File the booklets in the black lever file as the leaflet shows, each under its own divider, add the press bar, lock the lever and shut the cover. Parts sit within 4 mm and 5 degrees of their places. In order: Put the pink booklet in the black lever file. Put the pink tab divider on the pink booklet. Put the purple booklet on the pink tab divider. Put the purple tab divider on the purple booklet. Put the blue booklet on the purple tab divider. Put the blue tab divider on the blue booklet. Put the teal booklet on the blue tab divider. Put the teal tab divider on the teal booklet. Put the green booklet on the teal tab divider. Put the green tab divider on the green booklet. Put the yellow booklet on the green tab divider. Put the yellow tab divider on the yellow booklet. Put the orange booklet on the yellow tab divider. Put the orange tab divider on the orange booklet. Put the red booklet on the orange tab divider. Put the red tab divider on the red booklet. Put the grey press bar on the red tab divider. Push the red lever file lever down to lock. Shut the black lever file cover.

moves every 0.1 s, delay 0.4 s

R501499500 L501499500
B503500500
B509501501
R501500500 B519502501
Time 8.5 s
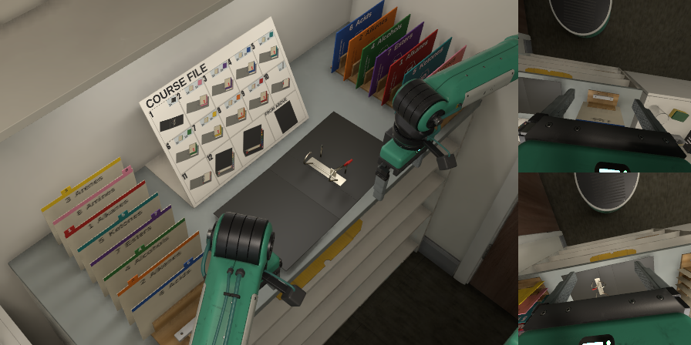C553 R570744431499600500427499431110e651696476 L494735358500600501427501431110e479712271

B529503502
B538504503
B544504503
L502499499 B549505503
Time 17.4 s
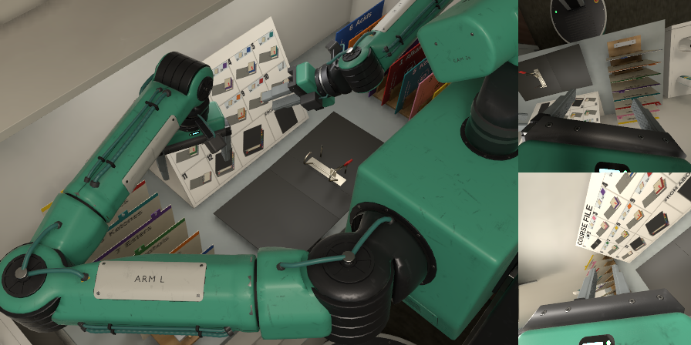C553 R508733477421558517560578514029e621671522 L473720422501600500406501465106e429681342

R555514530495514486500e546504486 L542530536501517500500e523516549
R555513530495514486500e545506484 L542531536501518500500e526514548
R555514530495514486500 L541530536501517500500
R554513529495514486500 L540530535500517500500
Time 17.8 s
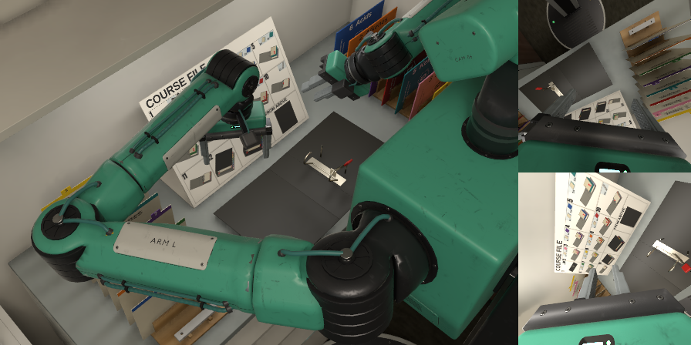C553 R531740490438574527576565494029e640667519 L490733438501600500401500490106e435689364

R555513529495515485500e534508482 L540531536500517500500
R554513528495514485500e530507484 L539530536501517500500
R555513529496514486500 L540530536501517500500
R554512529496514486500 L540530536501517500500
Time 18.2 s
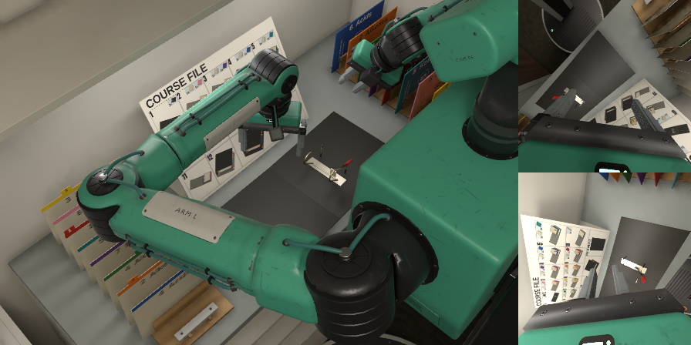C553 R555747503460587531584548473029e660668512 L508746453500600500401500515106e446695385

R555513527495515486500 L540531535501517500500e546511533
R554512526495514486500 L539530535501517500500e548508531
R551511525496513487500 L537528534501516500500e549508527
R541508520497511489500 L530522527501513500500e543508521
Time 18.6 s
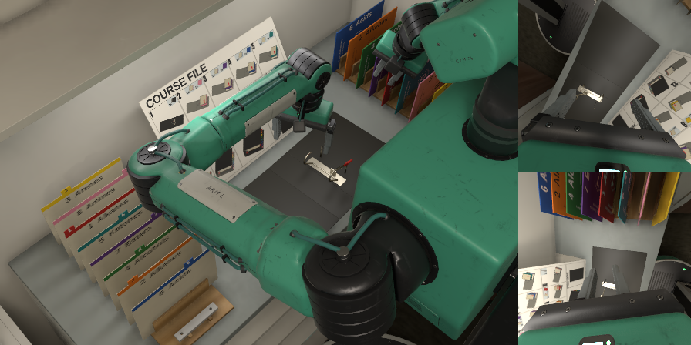C553 R581754517489595528583525450029e677672502 L528762471500600499409500542106e467703406

R530505514497508492500 L521516520501510500500e534505515
R515502506499504496500 L510508510501505500500
hold
hold
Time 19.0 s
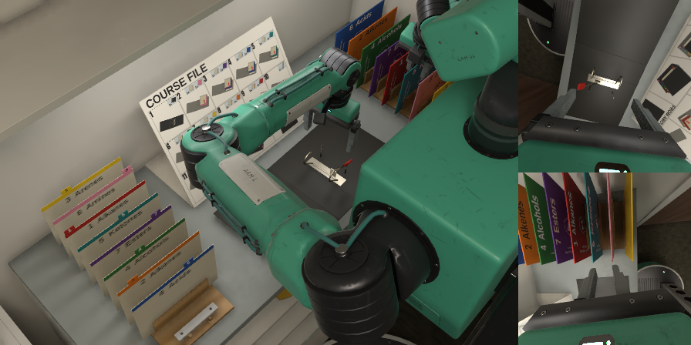C553 R603759528512597521574506433029e682673497 L545774486500600499422501563106e487706417

hold
hold
hold
hold
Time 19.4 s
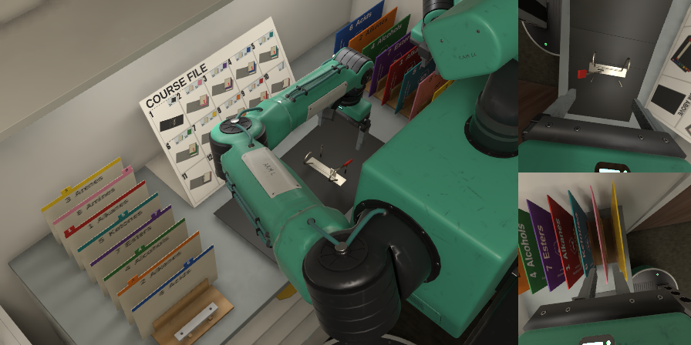C553 R609760531518597518570500429029e683673497 L549778490500600499427500568106e492707419

R500498498 L500498498
hold
hold
hold
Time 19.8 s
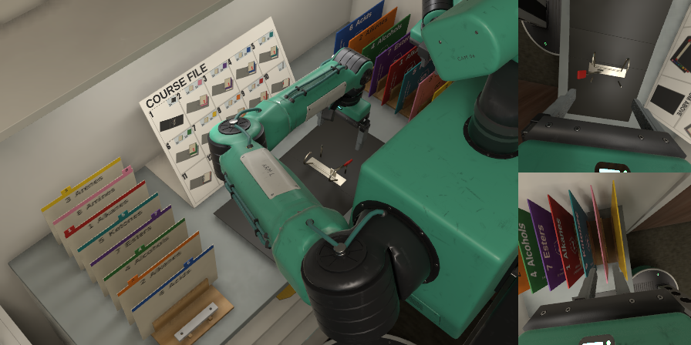C553 R609760531518597518570501429029e683673497 L549778490500600500426500568106e491707419

L499515499
L498531500
L499538500
L500537500
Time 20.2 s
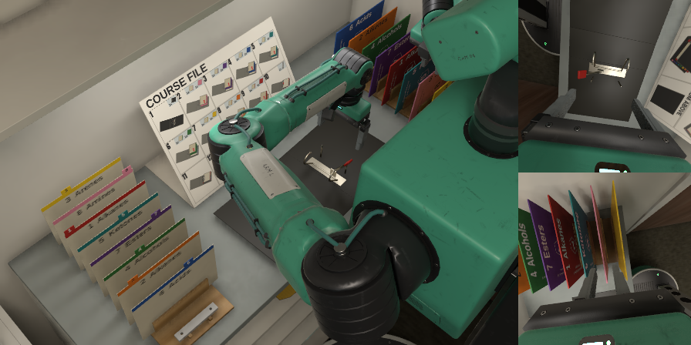C553 R609760530518597518570501429029e683673497 L549777490500600500426500568106e491707419

L501534498
L500527498501500500473
L500515498
hold
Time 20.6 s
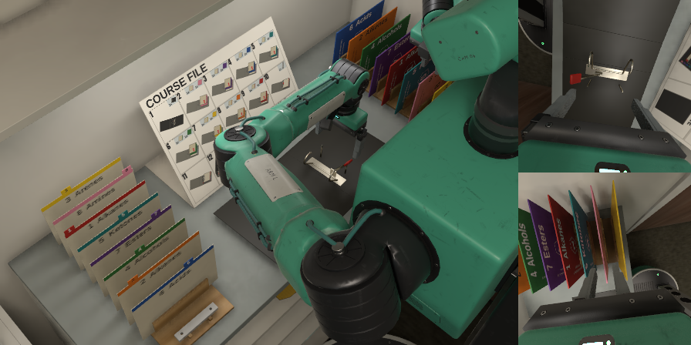C553 R609760531518597518570501429029e683673497 L548790490500600499426500568106e496714417

hold
L500500499
L500500499500500500495
hold
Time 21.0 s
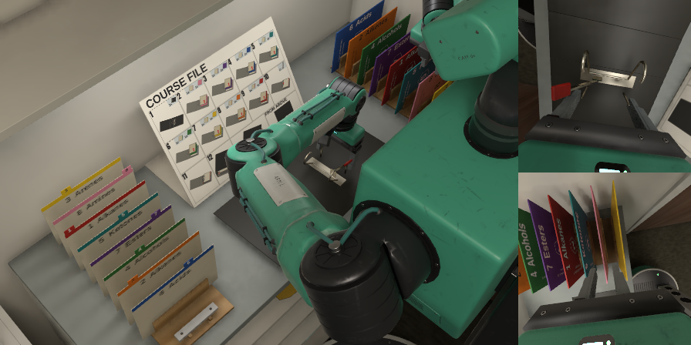C553 R609760530518597518570501429029e683673497 L548800490500600500426500567084e499718416

hold
L501500498500501500500
L504500494500503500500e500498501
L508500490500505500500
L507500491
L503500495500502500516
hold
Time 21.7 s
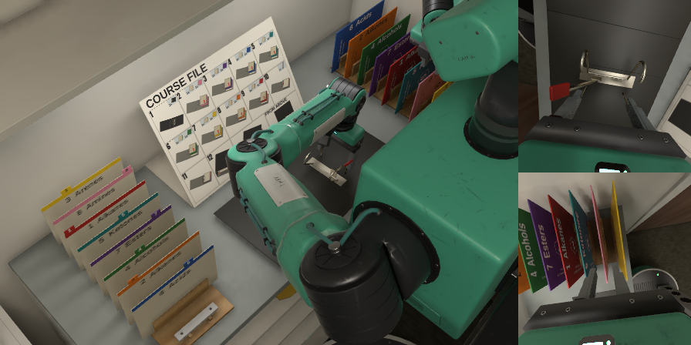C553 R609760530518597518570501429029e683673497 L548800490500600500427500568083e499717416

hold
hold
hold
hold
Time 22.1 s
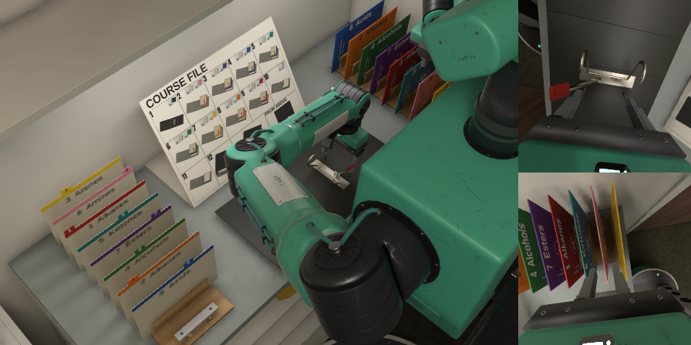C553 R609760530518597518570501429029e683673497 L551800488500600500430500571100e498718416

L500496499
L500482499
L499467497501500500500
L497455492504501502500
L494453486507502504500e470475499
L489464475513505508500
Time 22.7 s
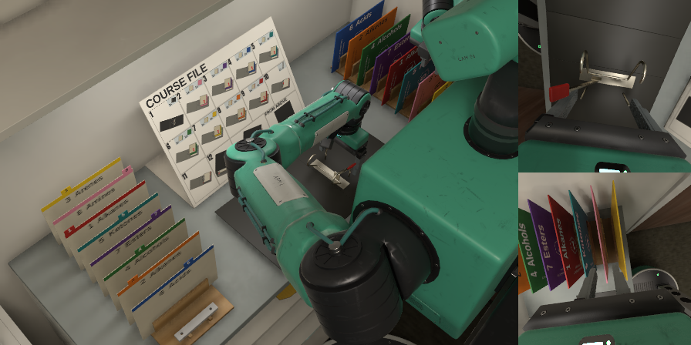C553 R609760530518597518570501429029e683673497 L551799488500600500430500571100e497716417

L484480464519507512460
L482487458522508513460
L483488458523508513460
L483488458523508513460
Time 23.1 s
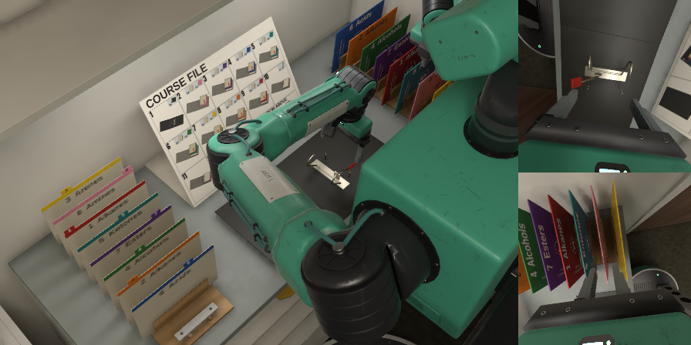C553 R609760531518597518570501429029e683673497 L550783486497600506431494572100e489710416

L484488459522508513475
L485488461521508512500
L486487464519507511500
L489489471515505509500e494497495
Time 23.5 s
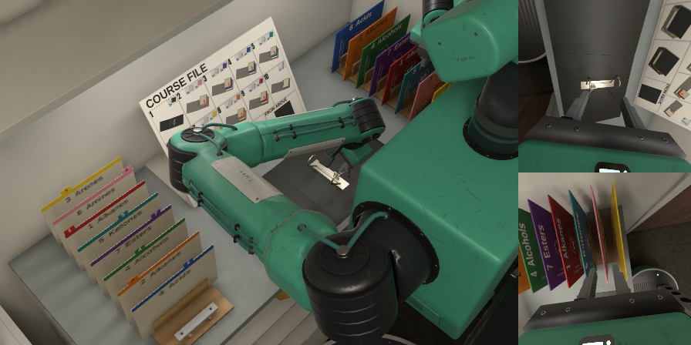C553 R609760530518597518570501429029e683673496 L542775468480589541445456571043e470702408

L493493479511503506500e498497499
L497496489506502503500e500499500
hold
hold
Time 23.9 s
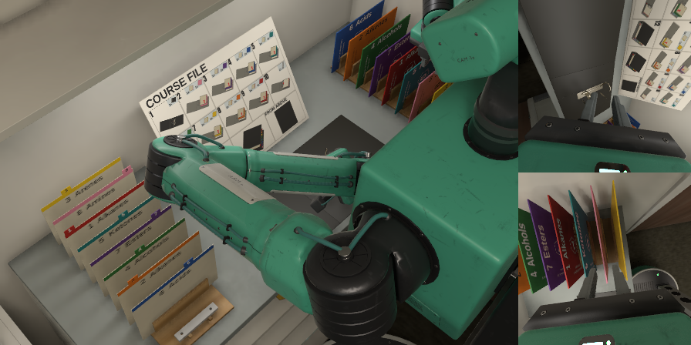C553 R609760530518597518570501429029e683673496 L536771454473572564460431560028e465702404

hold
R500509500
R500519502
R502525503500501499500 L500500499
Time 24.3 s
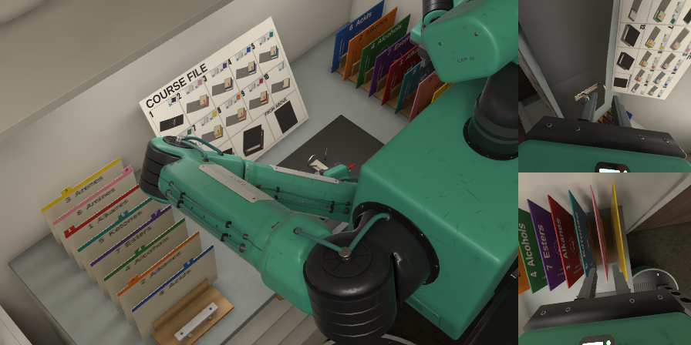C553 R609760531518597518570501429029e683673496 L534769449472563572466423554028e464701404

R503525503500500500490
R503523502500500500500
R503517501501500500477
R502509499
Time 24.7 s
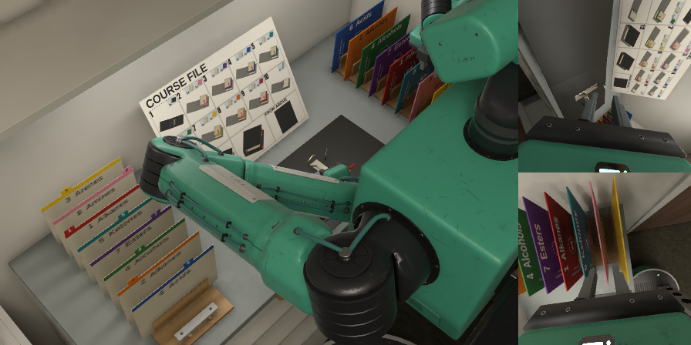C553 R609766531518597518570500429029e680673499 L534769449472563572466423554028e464701404

R501503499
hold
hold
R500503499500500500500
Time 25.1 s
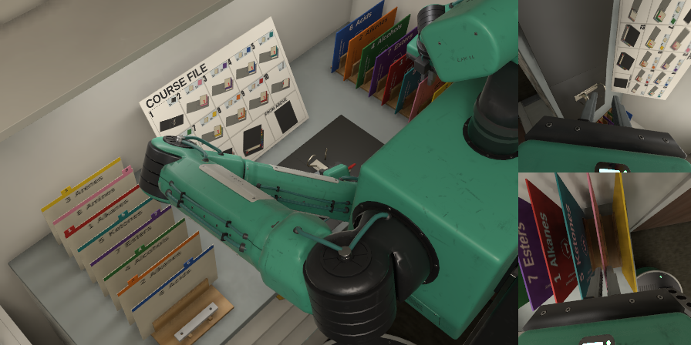C553 R610774533519597518570500428003e677673501 L534769449472563572466423554028e464701404

hold
R501503499
R501500499
R501486499501500501500
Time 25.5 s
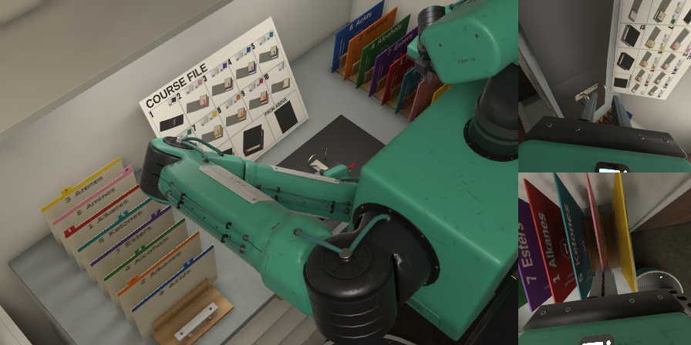C553 R610774533519597518570500428002e677673501 L534769449472563572466423554028e464701404

R501468498
R501448497502500501500
R501437497502500502500
R501434497502500502500
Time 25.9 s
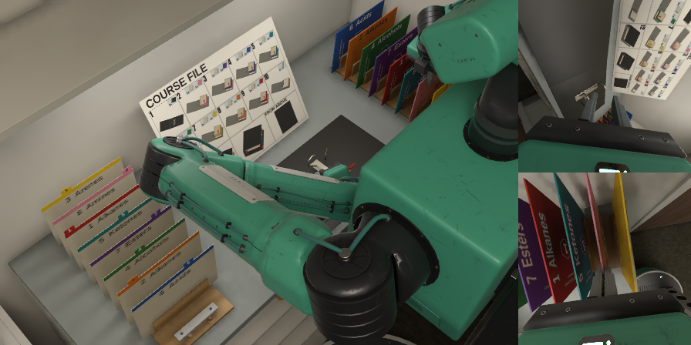C553 R610774533519597518570500428002e678674500 L534769449472563572466423554028e464701404

R499435496501501501500
R486445489501507500500
R472457481500514499500
R458474473499521498500
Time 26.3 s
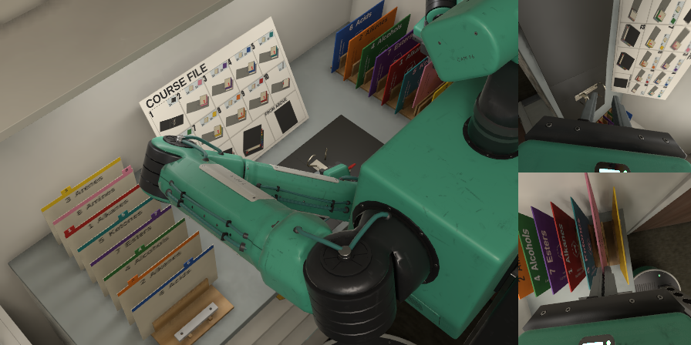C553 R611756532517597520570503428002e686673494 L534769449472563572466423554028e464701404

R451489469497525498500
R453496470495527499500e447487536
R463499476493525499500e457488526 Le500503498
R480499486495515499500 Le496517488
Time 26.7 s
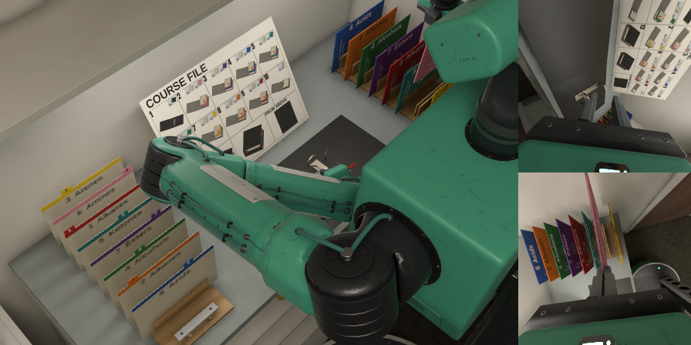C553 R606733528517597519562504422002e685672494 L534769449472563572466423554028e464701403

R494499494498506500500 L502499498e493533476
R500498497 Le493540469
Le496540467
L500499499e499540466
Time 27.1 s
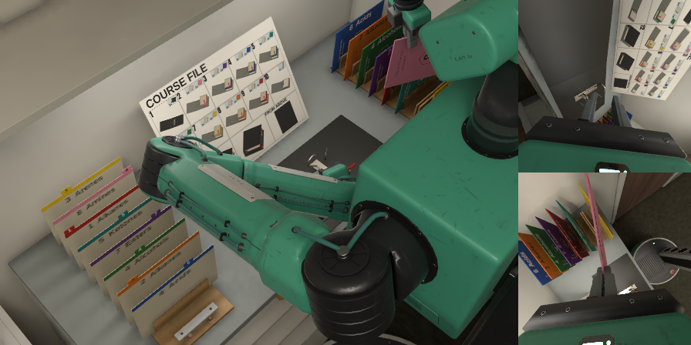C553 R586731517525597503527496404002e664666510 L534769449472563572466423554028e463704402

Le503540466
Le506538467
Le509536467
Le513536466
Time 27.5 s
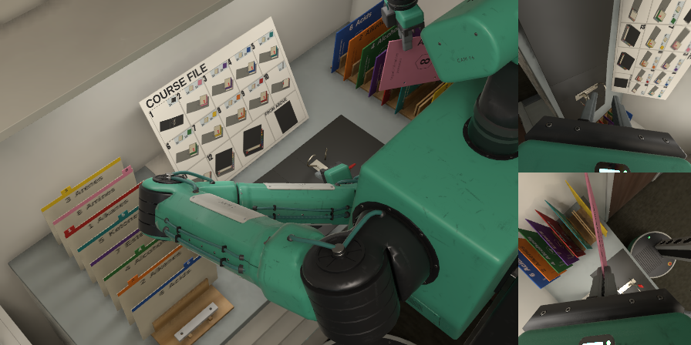C553 R585731516524597502525495403002e664666510 L534769449472564572466423554028e461721388

Le516535466
L500498499e518533468
Le521532468
Le524530469
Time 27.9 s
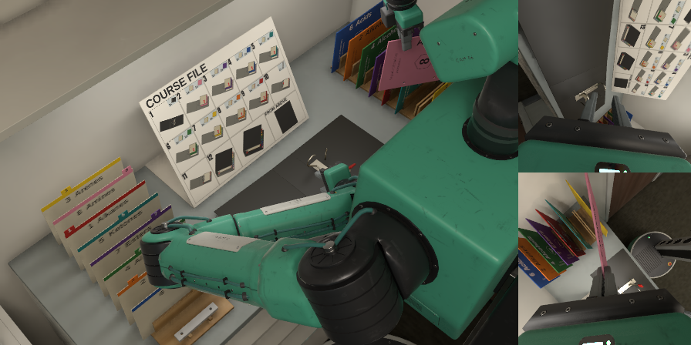C553 R585731516524597501525495403002e664666510 L534769449472564572466423555028e465736374

L500499498501499500500e527529469
Le529527470
L500499499e532525471
Le534522472
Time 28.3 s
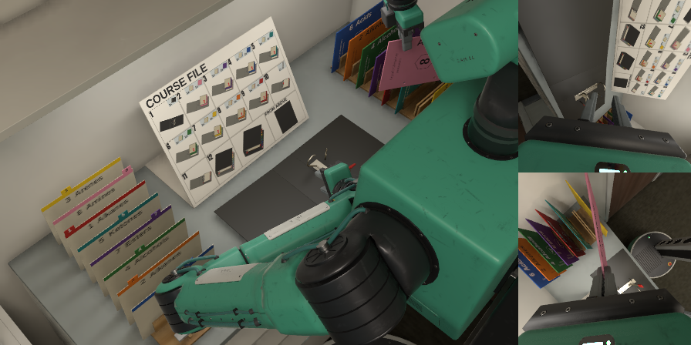C553 R585731516524597502525495403002e664667510 L534769449472564572466423555028e473750360

Le537521473
R495501497497507499500 L505501500505500499500e530515477
R488502495491517499500 L512503503510499498500
R483503495488523500500 L520506506516498496500
